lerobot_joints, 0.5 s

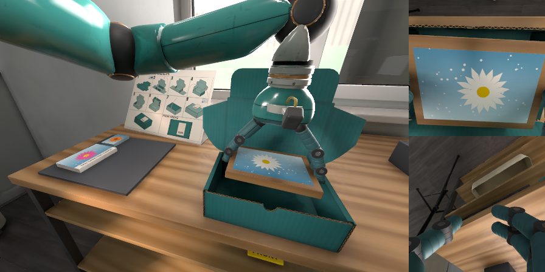R joints 67 65 -53 124 71 -91 -19, 425 -207 932, 23 -1 -97, 1 100 -1, 35, tips 0 -27 145, 12 25 146, -12 25 147. L joints 66 49 -52 106 74 -100 2, 438 158 887, -1 1 -100, -45 89 1, 126, tips 0 83 141, 12 -81 143, -12 -81 142. Torso joints 477. Base. Head 46 24. Camera 173 66 1063, 64 65 -41, 72 -70 0
{"right_j1.pos": 66.9, "right_j2.pos": 65.3, "right_j3.pos": -53.1, "right_j4.pos": 124.5, "right_j5.pos": 71.2, "right_j6.pos": -91.3, "right_j7.pos": -18.9, "right_grip.pos": 28, "right_thumb_x.pos": 0.0, "right_thumb_y.pos": -26.7, "right_thumb_z.pos": 145.5, "right_index_x.pos": 11.5, "right_index_y.pos": 25.3, "right_index_z.pos": 146.5, "right_middle_x.pos": -11.5, "right_middle_y.pos": 25.4, "right_middle_z.pos": 146.6, "left_j1.pos": 65.9, "left_j2.pos": 48.7, "left_j3.pos": -51.6, "left_j4.pos": 105.8, "left_j5.pos": 74.3, "left_j6.pos": -99.6, "left_j7.pos": 1.7, "left_grip.pos": 100, "left_thumb_x.pos": 0.0, "left_thumb_y.pos": 82.7, "left_thumb_z.pos": 140.8, "left_index_x.pos": 11.5, "left_index_y.pos": -80.9, "left_index_z.pos": 142.5, "left_middle_x.pos": -11.5, "left_middle_y.pos": -80.7, "left_middle_z.pos": 142.3, "t1.pos": 476.6, "forward.pos": 0.0, "left.pos": 0.0, "turn_left.pos": 0.0, "pan.pos": 45.7, "tilt.pos": 24.5}

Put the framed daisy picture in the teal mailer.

{"right_j1.pos": 66.9, "right_j2.pos": 65.4, "right_j3.pos": -53.1, "right_j4.pos": 124.5, "right_j5.pos": 71.2, "right_j6.pos": -91.2, "right_j7.pos": -18.9, "right_grip.pos": 28, "right_thumb_x.pos": 0.0, "right_thumb_y.pos": -26.8, "right_thumb_z.pos": 146.0, "right_index_x.pos": 11.5, "right_index_y.pos": 25.7, "right_index_z.pos": 147.0, "right_middle_x.pos": -11.5, "right_middle_y.pos": 25.7, "right_middle_z.pos": 147.1, "left_j1.pos": 60.7, "left_j2.pos": 45.8, "left_j3.pos": -55.5, "left_j4.pos": 100.1, "left_j5.pos": 66.9, "left_j6.pos": -92.4, "left_j7.pos": -1.7, "left_grip.pos": 100, "left_thumb_x.pos": 0.0, "left_thumb_y.pos": 54.5, "left_thumb_z.pos": 149.8, "left_index_x.pos": 11.5, "left_index_y.pos": -57.8, "left_index_z.pos": 150.3, "left_middle_x.pos": -11.5, "left_middle_y.pos": -59.2, "left_middle_z.pos": 149.4, "t1.pos": 476.7, "forward.pos": 0.0, "left.pos": 0.1, "turn_left.pos": 0.0, "pan.pos": 45.7, "tilt.pos": 24.5}
